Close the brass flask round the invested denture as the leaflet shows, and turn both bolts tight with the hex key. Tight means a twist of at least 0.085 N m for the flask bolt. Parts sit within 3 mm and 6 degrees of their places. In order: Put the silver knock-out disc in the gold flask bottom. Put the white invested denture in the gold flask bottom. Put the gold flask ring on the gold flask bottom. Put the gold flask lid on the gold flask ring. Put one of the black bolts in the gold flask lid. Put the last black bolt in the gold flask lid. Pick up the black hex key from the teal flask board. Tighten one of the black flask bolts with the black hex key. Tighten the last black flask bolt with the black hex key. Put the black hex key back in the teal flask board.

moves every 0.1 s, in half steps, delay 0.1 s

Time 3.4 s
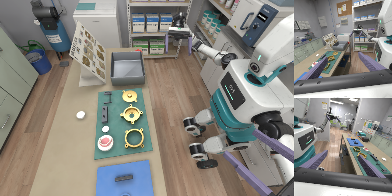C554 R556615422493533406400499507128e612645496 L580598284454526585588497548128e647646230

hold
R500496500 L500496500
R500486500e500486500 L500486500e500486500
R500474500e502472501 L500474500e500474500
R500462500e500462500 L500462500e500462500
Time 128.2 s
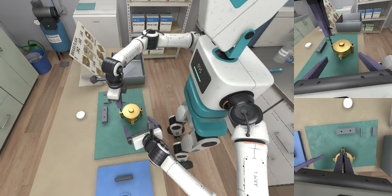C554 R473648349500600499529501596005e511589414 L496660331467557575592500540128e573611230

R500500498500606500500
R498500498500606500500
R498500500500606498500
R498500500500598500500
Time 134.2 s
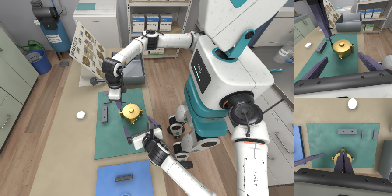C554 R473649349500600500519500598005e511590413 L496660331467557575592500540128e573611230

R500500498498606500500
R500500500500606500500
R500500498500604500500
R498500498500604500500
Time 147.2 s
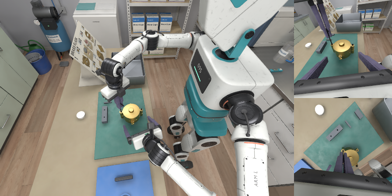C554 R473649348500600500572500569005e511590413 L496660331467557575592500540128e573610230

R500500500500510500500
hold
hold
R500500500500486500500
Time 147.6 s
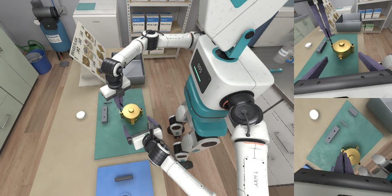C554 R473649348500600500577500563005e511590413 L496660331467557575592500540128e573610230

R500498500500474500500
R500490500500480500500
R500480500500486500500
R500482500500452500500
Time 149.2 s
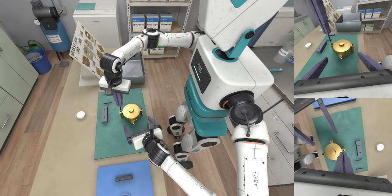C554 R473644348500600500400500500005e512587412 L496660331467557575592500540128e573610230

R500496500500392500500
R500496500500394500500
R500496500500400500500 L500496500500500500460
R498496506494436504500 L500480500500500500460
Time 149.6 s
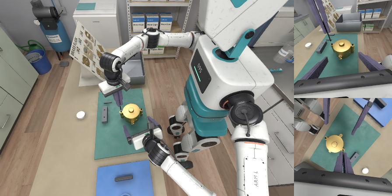C554 R473643348500600500432500427005e512587412 L496660331467557575592500540128e573610230

R495498512488474505500 L498458502500500500460
R493498522479488509500e493522576 L491440509500502500500
R492496526473490510500 L481430515504506500500
R492494528471488510500 L470446526510516501460
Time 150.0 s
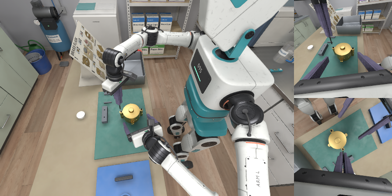C554 R472642352495599488452487414005e510591428 L495650332468557576592500539098e571609231

R492492528471488510500 L462468534514524501460
R492494528469488510500 L455482539516528501460
R492492528469488510500 L453486543516528501460
R494492528471488512500 L453488543514526501470
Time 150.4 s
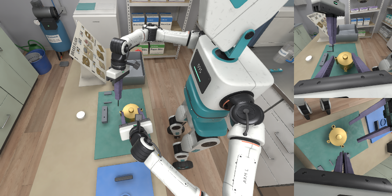C554 R470640359488592462463460416005e514598448 L485642341485547587598497518042e556617239

R494492528471488512500 L451488541514526503500
R494492528471488510500 L451486541516526503500
R494490530471488510500 L451488541514526501500
R494490530471488512500 L451488539514526501500
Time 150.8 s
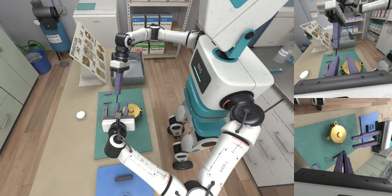C554 R469639364485581444474442423005e521606463 L475640349502537593600497499031e539623255

R494490528471488512500 L454488537514524503500
R495492522477490509500 L462492530512518503500
R497494516484494507500 L473494520508514501500
R499496508 L485498509
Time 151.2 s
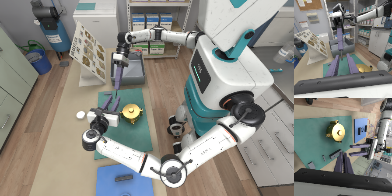C554 R468637370484567428485426434005e528613472 L467637357518528594598500481031e525621274

L496500504
hold
R498500498500498500500
hold
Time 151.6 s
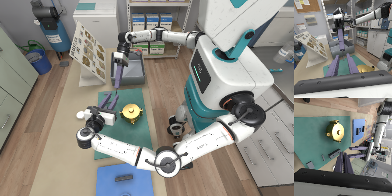C554 R468636370484566426486425436005e529613472 L466637358520527594598500480031e525620275

R500500500
hold
hold
hold
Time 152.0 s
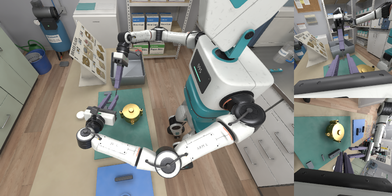C554 R468636370484566426487425436005e529613472 L465637358519528594598500480031e525621275

L501502508500500500493
L503504518
L506508528
L508510535500498500500
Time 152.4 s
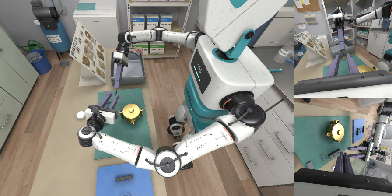C554 R468636370484566426487425436005e529613472 L466638363519528594598500480024e525621276

L508510533
L504508526502500500495
L503504518
L501502512
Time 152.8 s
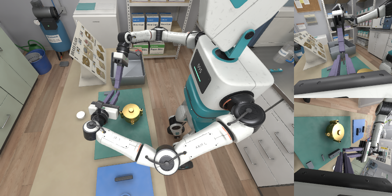C554 R468636370484566426487425436005e529613472 L467639368519527594598500480019e525624278

L502502506
hold
hold
L500500498500500500493
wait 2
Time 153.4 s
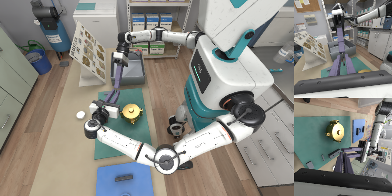C554 R468636370484566426487425436005e529613472 L468640368519527594598500480019e525624278

hold
L500500500500500500496
hold
L500500500500498500497
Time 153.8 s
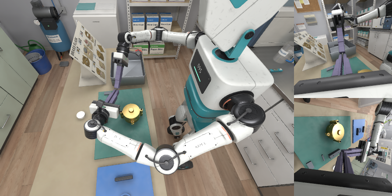C554 R468636370484566426487425436005e529613472 L468640368519527594598500480006e525624278

hold
hold
R500500500500502500500 L498500500500500500504
hold
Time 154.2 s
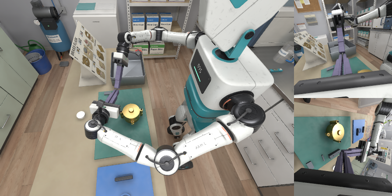C554 R468636370484566426487425436005e529613472 L468640368519527594598500480005e525624278

hold
hold
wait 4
L498500502
hold
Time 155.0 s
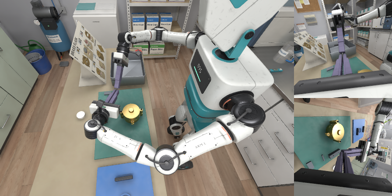C554 R468636370484566426486425436005e529613472 L468640368519527594598500480005e525624278

R500500500
L498498500
hold
R502500500500500500521
hold
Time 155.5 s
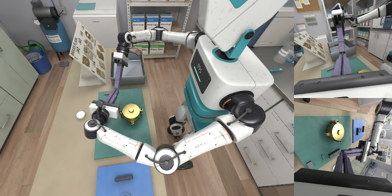C554 R468636370484566426486424436005e529613472 L468640368519527594598500480005e525624278

hold
L498500500
hold
hold
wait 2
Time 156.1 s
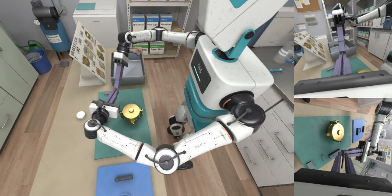C554 R468636370484566426486425436026e529613472 L467640368518527595598500481005e525624278

hold
hold
R503486516
R506470534
R511452555
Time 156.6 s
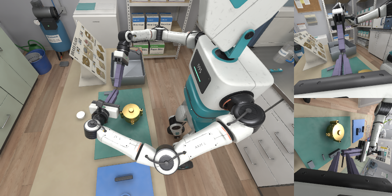C554 R469633374484566426486424436026e530612475 L467640368518527595598500481005e525624278

R516440567 L500500500498500500500
R517434573 L498504502496498500500
R516436571 L494512508492496501500
R512448557 L483528515482492501500
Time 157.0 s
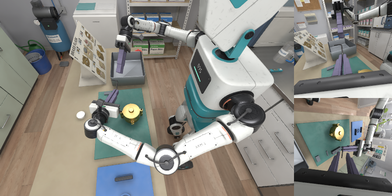C554 R472619390483565426486424436026e537606482 L467641369517530594598500482005e525623278

R509466541 L475544520470488500500
R505482520 L471550522466484502500
L470548524466484502500
L471548522466484502500
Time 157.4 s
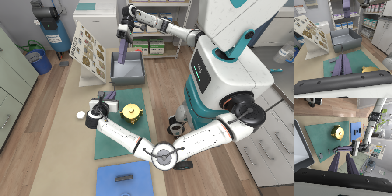C554 R473614395484566426486424436026e539604484 L460653375506555584600497495005e522618281

L469548520466484502500e480462529
L471548520466484502500e482464535
L471546520466484502500
L473548520466484502500
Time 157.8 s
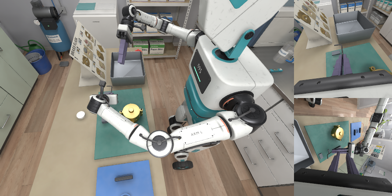C554 R473614395484566426486425436026e538604484 L454662379498572569600497506005e518611290

L475546516466484502500
L481542511476490500500
L490538507488494501500
R500500500 L496534502
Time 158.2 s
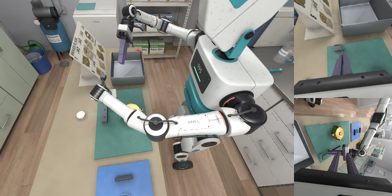C554 R473614395484566426486425436026e538604484 L450672381493584554599500514005e516609301

L498528500
L500518500
L502508502
L500502500
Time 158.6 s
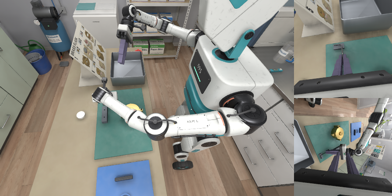C554 R473614395484566426486425436026e539604484 L450676382492584554599500515005e516611302

hold
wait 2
L500502500498500500517
hold
hold
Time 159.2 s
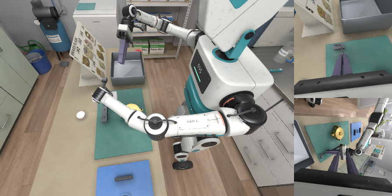C554 R473614395484566426486425436026e539604484 L450676382492584554599500514006e516611302

hold
hold
hold
L500492500
L500482500
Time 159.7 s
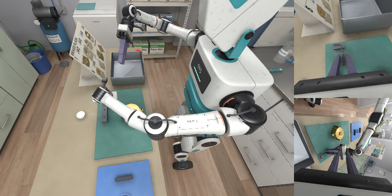C554 R473614395484566426486425436026e539604484 L450676382492584554599500514022e516611302

L500462500
L500436500
L502414496
L509404491
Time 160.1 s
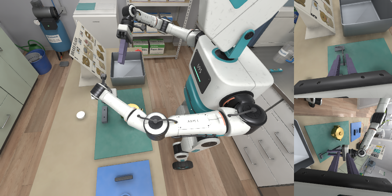C554 R473614395484566426486424436026e539604484 L450665381492584554599500515022e515604300

L520412471
L537432448
L549450429500500498538
L555466419
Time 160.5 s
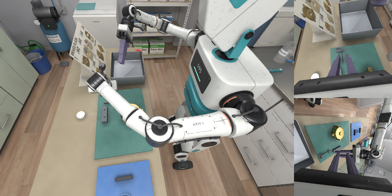C554 R473614395484565426486424436026e539604484 L456647373491584553599501515022e518596283

L557476417
L557480417
L559480416
L559480416
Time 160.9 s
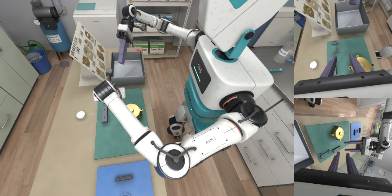C554 R473614395484565426486424436026e539604484 L468642355491584553599501515060e527595262

L553484425500502498500
L540488442
L524494465
L511498487
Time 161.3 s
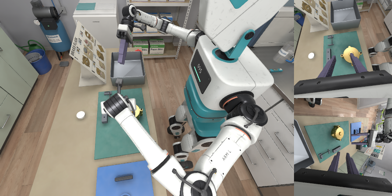C554 R473614395484566426486424436026e539604484 L479638340491584554599501515060e537595250

hold
hold
hold
hold
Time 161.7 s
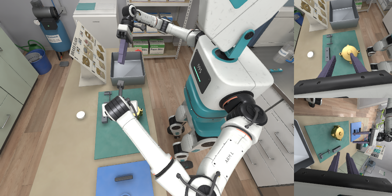C554 R473614395484566426486425436026e539604484 L479638339492584554599500514060e537595250

hold
hold
hold
hold
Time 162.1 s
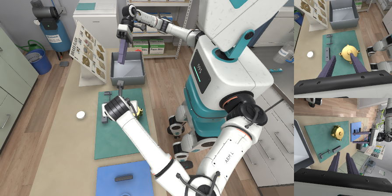C554 R473614395484566426486425436026e539604484 L479638339492584554599500514060e537595250

hold
hold
hold
hold
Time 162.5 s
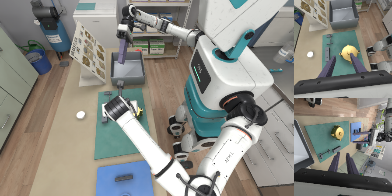C554 R473614395484566426486425436026e539604484 L479638339492584554599500514060e537595250

done
